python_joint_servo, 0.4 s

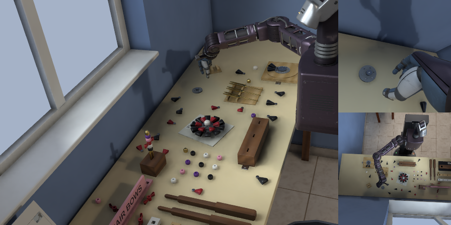R joints 86 56 -95 79 57 -71 75, 585 -378 83, -5 4 -100, 72 -69 -6, 23, tips 13 15 105, 13 64 105, 5 37 62, -8 34 55, -18 33 50. Torso joints 628. Base. Camera -41 1184 1021, 39 -73 -55, -91 -39 -13
arm.servo_j([1.506, 0.977, -1.653, 1.384, 0.991, -1.238, 1.307])
arm.gripper.move(0.023)
arm.move_thumb(0.013, 0.015, 0.105)
arm.move_index(0.013, 0.064, 0.105)
arm.move_middle(0.005, 0.037, 0.062)
arm.move_ring(-0.008, 0.034, 0.055)
arm.move_little(-0.018, 0.033, 0.050)
torso.move(0.628)
base.move(0.000, 0.000, 0.000)

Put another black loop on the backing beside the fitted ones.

arm.servo_j([1.463, 0.699, -1.627, 1.109, 0.965, -1.133, 1.194])
